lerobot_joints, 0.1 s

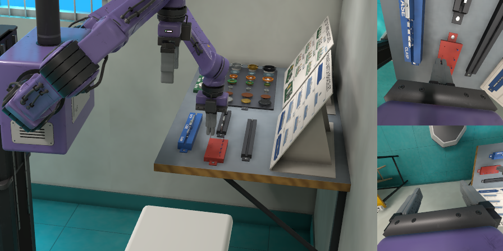R joints 138 46 83 103 76 140 -172, 388 -173 391, 0 0 -100, 0 100 0, 94. L joints 133 38 30 110 -46 -64 -31, 479 230 64, 0 0 -100, 100 -7 0, 2. Torso joints 715. Base. Camera 530 -1562 868, -6 91 -40, 100 8 3
{"right_j1.pos": 138.0, "right_j2.pos": 46.3, "right_j3.pos": 83.4, "right_j4.pos": 103.2, "right_j5.pos": 75.6, "right_j6.pos": 140.4, "right_j7.pos": -172.3, "right_grip.pos": 100, "left_j1.pos": 133.2, "left_j2.pos": 37.7, "left_j3.pos": 30.3, "left_j4.pos": 109.7, "left_j5.pos": -46.0, "left_j6.pos": -63.9, "left_j7.pos": -31.5, "left_grip.pos": 2, "t1.pos": 714.8, "forward.pos": 0.0, "left.pos": 0.0, "turn_left.pos": 0.0}

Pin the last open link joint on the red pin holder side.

{"right_j1.pos": 138.0, "right_j2.pos": 46.2, "right_j3.pos": 83.4, "right_j4.pos": 103.1, "right_j5.pos": 75.6, "right_j6.pos": 140.4, "right_j7.pos": -172.4, "right_grip.pos": 100, "left_j1.pos": 143.1, "left_j2.pos": 44.9, "left_j3.pos": 24.7, "left_j4.pos": 120.0, "left_j5.pos": -48.2, "left_j6.pos": -66.2, "left_j7.pos": -29.3, "left_grip.pos": 0, "t1.pos": 714.4, "forward.pos": -0.1, "left.pos": 0.0, "turn_left.pos": 0.0}
